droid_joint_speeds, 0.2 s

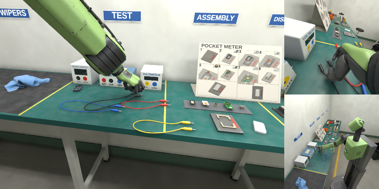R joints -4 40 82 -91 137, 342 -565 30, 24 -23 -94, -67 -74 1, 17, tips 17 24 106, 17 69 108, 6 44 74, -10 40 66. Torso joints 798. Base. Camera -341 -323 367, 83 -34 -44, -37 -93 3

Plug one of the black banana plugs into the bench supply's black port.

[0.08, -0.05, -0.10, -0.10, 0.02, 0.83, 0.000, 0.000, 0.000, 0.000, 0.000, 0.000, 0.000, 0.000, 0.000, 0.000, 0.000, 0.000, 0.000, 0.000, 0.000, 0.00]
